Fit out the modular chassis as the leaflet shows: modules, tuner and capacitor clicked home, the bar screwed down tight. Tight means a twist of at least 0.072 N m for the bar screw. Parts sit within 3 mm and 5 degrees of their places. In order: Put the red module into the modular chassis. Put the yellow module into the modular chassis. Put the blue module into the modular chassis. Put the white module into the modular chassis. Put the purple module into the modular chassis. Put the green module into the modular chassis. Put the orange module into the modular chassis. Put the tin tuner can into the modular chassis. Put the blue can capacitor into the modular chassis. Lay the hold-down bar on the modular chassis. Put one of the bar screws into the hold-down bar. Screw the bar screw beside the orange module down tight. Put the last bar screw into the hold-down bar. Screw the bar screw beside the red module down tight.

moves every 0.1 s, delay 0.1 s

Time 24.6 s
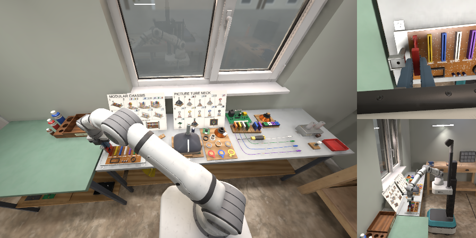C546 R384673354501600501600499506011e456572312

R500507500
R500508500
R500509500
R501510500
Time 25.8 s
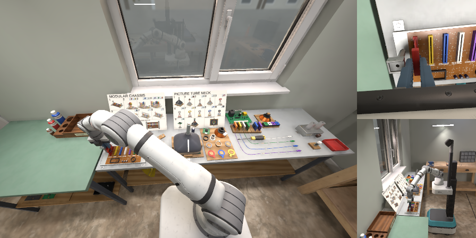C546 R384676354500600502600499506011e456574312

hold
hold
R501499500
R501498500
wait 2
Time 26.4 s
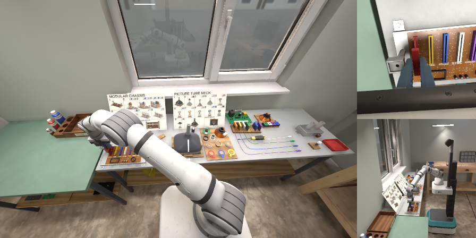C546 R384675354500600502600500506011e456573312

R501498500500500500510
R501498500500500500506
hold
hold
hold
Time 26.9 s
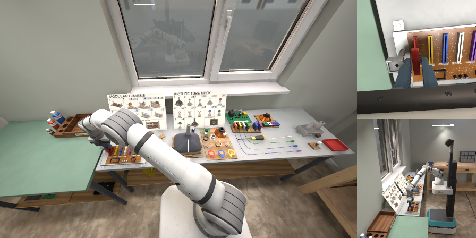C546 R384675354500600502600500506021e456573312

hold
hold
hold
hold
R500486500
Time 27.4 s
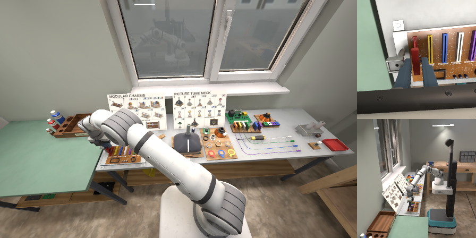C546 R384675354500600502600500506017e456573312

R502471500500501500500
R514457502502505503500
R529454505503509507500
R539453508506512513500
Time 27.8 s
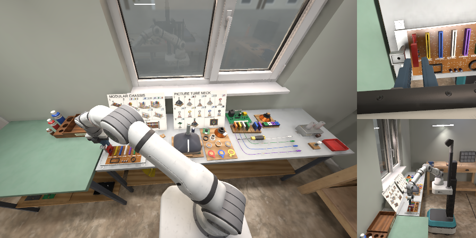C546 R388663354498600503600502502017e464559309

R543455509509514517500
R545458509510516520500
R546459510510516522500
R548460511509517521500
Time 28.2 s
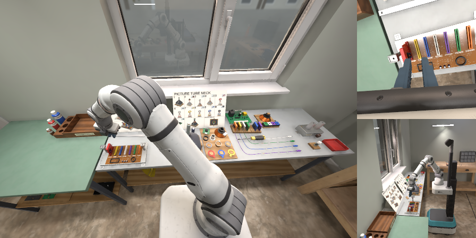C546 R405645358475595518594528484017e487535302

R550462511507518518500
R552464510503519513500
R555467510499519508500
R556469510496520504500
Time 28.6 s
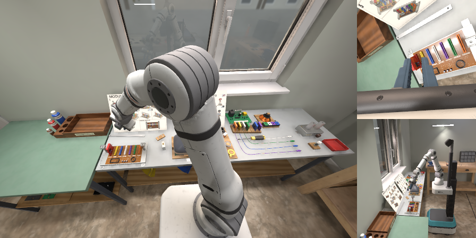C546 R425629362460585534578551464017e508522292

R558471510494521503500
R559473511493522503500
R560475512494522503500
R561478512494523503500
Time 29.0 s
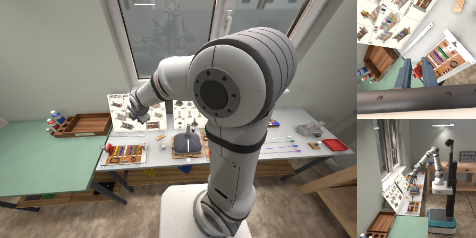C546 R449618367466586538561551439017e523517283

R562480512494524503500
R563483513495524503500
R563486513496525503500
R564489514496525503500
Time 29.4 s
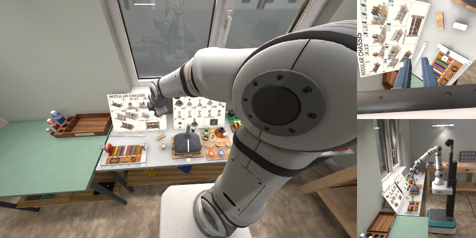C546 R474610372474587542534549420017e532516274

R565491515496525503500
R565494515497526503500
R565497515498526503500
R565501515498526503500
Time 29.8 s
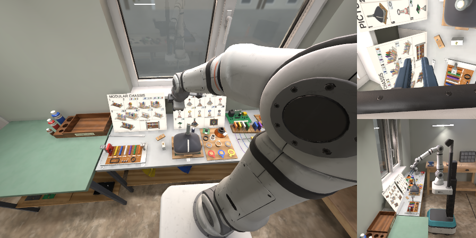C546 R500606377485588546501546411017e535515269

R566504516499526504500
R565507517499526504500
R565510516500525504500
R564513517500525504500
